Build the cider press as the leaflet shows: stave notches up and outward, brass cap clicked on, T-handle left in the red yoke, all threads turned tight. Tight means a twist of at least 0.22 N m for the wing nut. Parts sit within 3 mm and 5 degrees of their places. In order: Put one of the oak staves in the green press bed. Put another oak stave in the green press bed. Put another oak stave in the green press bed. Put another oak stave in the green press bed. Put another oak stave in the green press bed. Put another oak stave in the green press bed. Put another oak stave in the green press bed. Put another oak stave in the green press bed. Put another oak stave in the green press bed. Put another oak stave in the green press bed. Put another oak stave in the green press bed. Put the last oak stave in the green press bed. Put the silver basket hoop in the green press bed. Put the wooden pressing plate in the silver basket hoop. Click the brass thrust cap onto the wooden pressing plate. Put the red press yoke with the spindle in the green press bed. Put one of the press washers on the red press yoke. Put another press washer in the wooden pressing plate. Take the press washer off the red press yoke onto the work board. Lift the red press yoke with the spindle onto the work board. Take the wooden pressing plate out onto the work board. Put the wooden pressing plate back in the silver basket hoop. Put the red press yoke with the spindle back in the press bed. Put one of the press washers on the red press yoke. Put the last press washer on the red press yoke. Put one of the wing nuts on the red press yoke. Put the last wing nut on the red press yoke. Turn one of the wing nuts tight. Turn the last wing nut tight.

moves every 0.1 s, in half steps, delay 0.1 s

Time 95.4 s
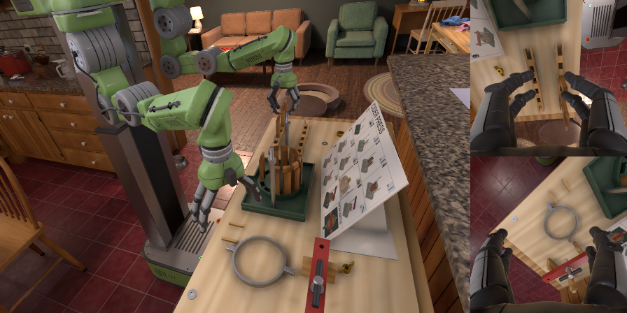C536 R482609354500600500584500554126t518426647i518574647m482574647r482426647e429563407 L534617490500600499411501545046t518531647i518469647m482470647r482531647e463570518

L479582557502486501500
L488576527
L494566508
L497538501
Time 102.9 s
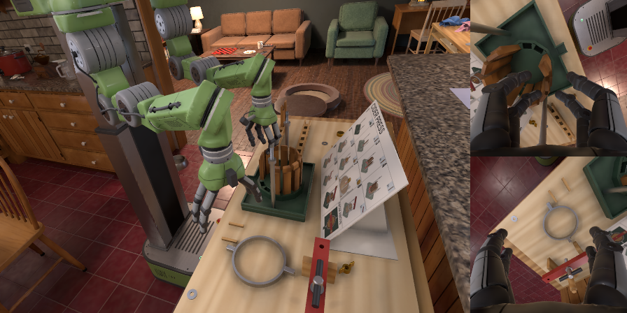C536 R482610354500600500584500554126t518426647i518574647m482574647r482426647e429563407 L510619435501600500436501577054t518536647i518465647m482479647r482522647e462571495

L587436560502482501500t500496500m500495500
L592454573500478500500
L585478590500478500500
L574494605500478500500
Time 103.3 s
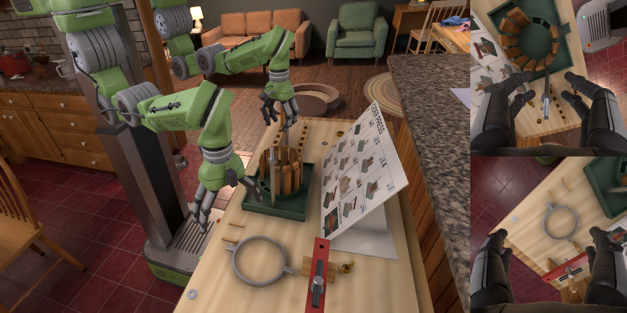C536 R482610354500600500584500554126t518426647i518574647m482574647r482426647e429563407 L526606446500600500427500568047t518532647i518468647m482469647r482530647e471562496

L552510619500482500500
L531520627501484498500
L514526631501484498500
L506528631501484498500
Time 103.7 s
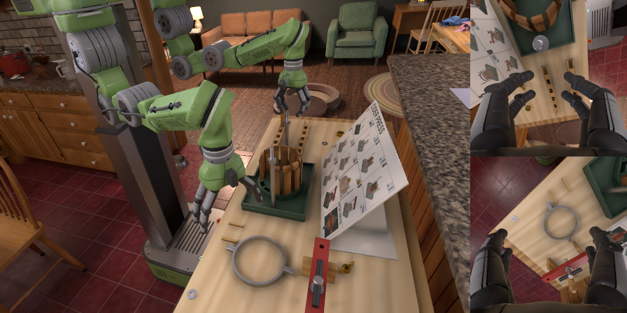C536 R482610354500600500584500554126t518426647i518574647m482574647r482426647e429563408 L539607468500600500418500558046t518531647i518468647m482469647r482531647e474563507

L500532633502484501500
L497534630502484501500
L496536629502484501500
L492538628502484501500
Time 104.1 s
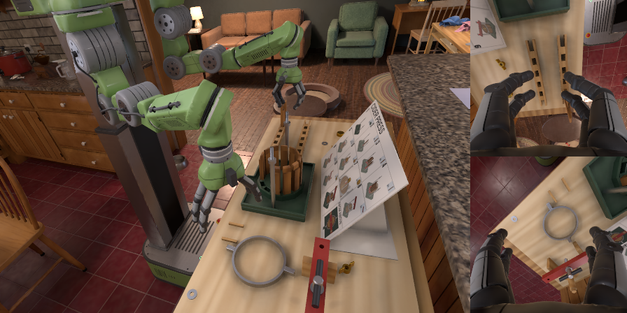C536 R482610354500600500584500554126t518426647i518574647m482574647r482426647e429563407 L540614495500600499412500548046t518531647i518468647m482469647r482531647e468569519

L491544625502484501500
L490552612502484501500
L491562581503488499500
L494568548
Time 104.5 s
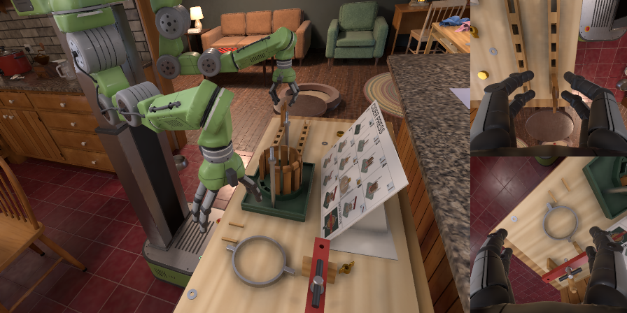C536 R482610354500600500584500554126t518426647i518574647m482574647r482426647e429563407 L539623520499600499407500538046t518531647i518468647m482469647r482531647e464574527

L497566521501498498500
L499558506
L497536501
Le507548499
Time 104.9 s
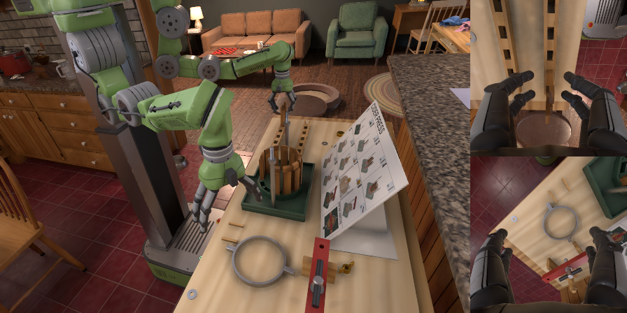C536 R482610354500600500584500554126t518426647i518574647m482574647r482426647e429563407 L538636526500600499406500535046t518531647i518469647m482469647r482531647e462581529

L497500501
hold
Le512540499
Le512540499
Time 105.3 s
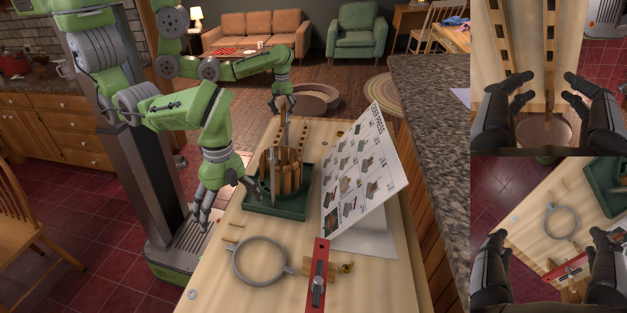C536 R482610354500600500584500554126t518426647i518574647m482574647r482426647e429563407 L538638526500600500406500535046t518531647i518469647m482469647r482531647e461582529

L498498499
L499498497
hold
hold
Le512542499
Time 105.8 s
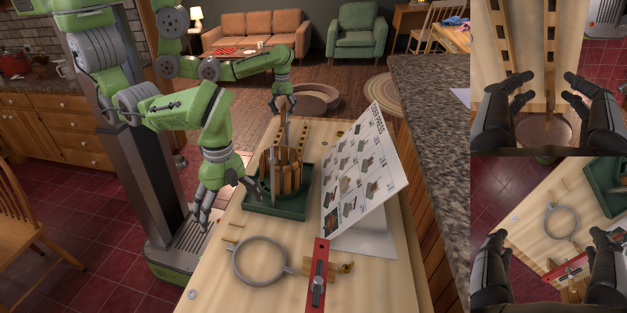C536 R482610354500600500584500554126t518426647i518574647m482574647r482426647e429563407 L538638526500600500406500535046t518531647i518469647m482469647r482531647e461582529

Le512542499
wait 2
Lm500511501r500489501
Lm500513500r500486499
Lm500514499r500485498
Lm500515497r500485497
Lm500515497r500486497
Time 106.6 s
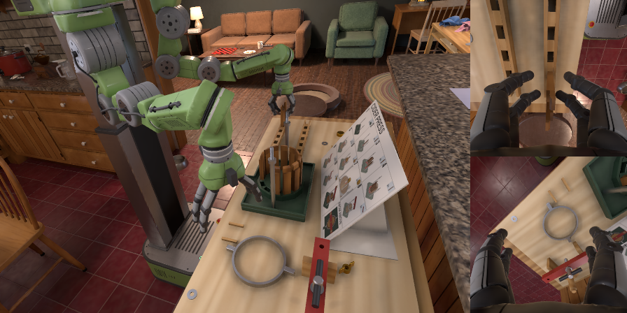C536 R482610354500600500584500554126t518426647i518574647m482574647r482426647e429563407 L538638526500600500406500535046t518531647i518469647m482481647r482518647e461582529

Lm500513497r500488497
Lm500515495r500485495
hold
Lm500515494
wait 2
L497476501
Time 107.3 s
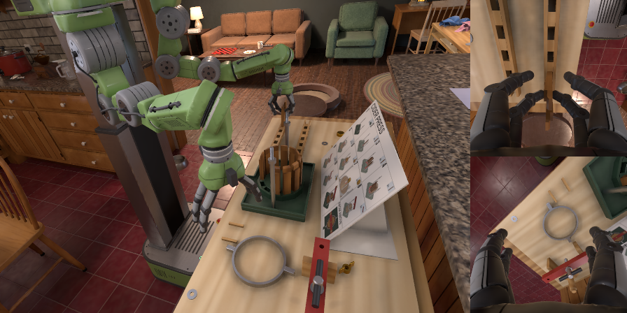C536 R482610354500600500584500554126t518426647i518574647m482574647r482426647e429563407 L538638526500600500406500535046t518531647i518469647m482487647r482512647e461582529

L498450499
L497434488500508500500
L491438470500518500500
L484454438500538500500
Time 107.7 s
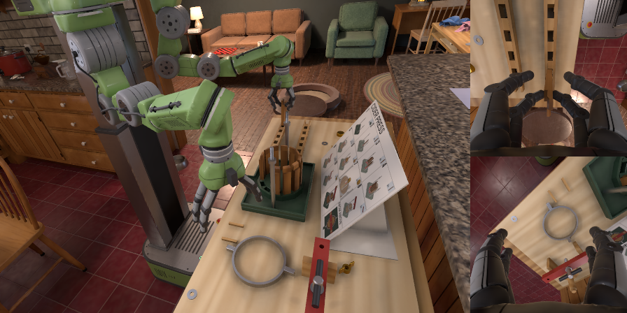C536 R482610354500600500584500554126t518426647i518574647m482574647r482426647e429563407 L538628524500600500408500539046t518531647i518469647m482487647r482512647e461578528

L477474409499556502500
L468490383501572503500
L462498372500578500500
L455502369500582500500
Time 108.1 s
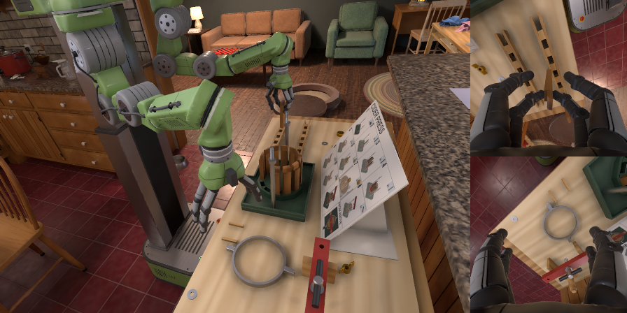C536 R482610354500600500584500554126t518426647i518574647m482574647r482426647e429563407 L533623504500600501431500572046t518531647i518469647m482487647r482512647e460576524

L448502370497584501500
L440496373497584501500
L434494377499584502500
L428488381499584502500
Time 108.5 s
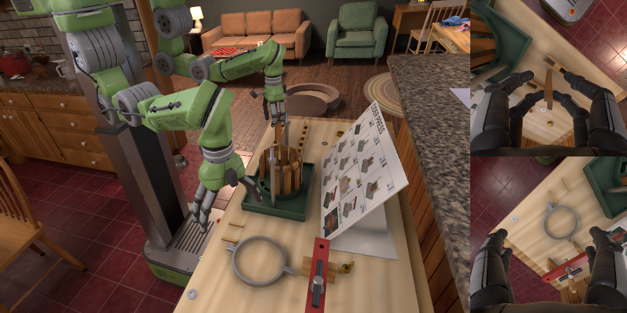C536 R482610354500600500584500554126t518426647i518574647m482574647r482426647e429563407 L522623478500600501483500599046t518531647i518469647m482487647r482512647e457577517

L423484383497584501500
L418478388497584501500
L419474392497582501500
L423462396499582502500
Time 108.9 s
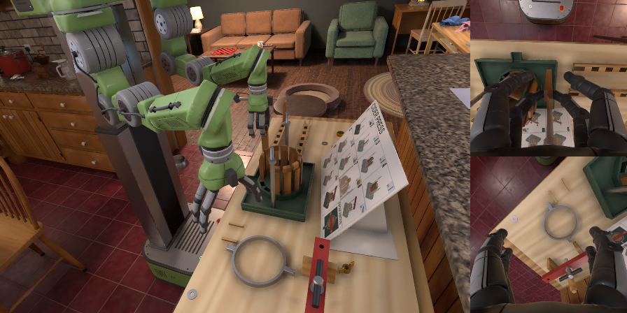C536 R482610354500600500584500554126t518426647i518574647m482574647r482426647e429563407 L506620454500600501541499591046t518531647i518469647m482487647r482512647e454576510

L433452398499582502500
L461440404497578501500
L490436415497570501500
L521438433497562501500
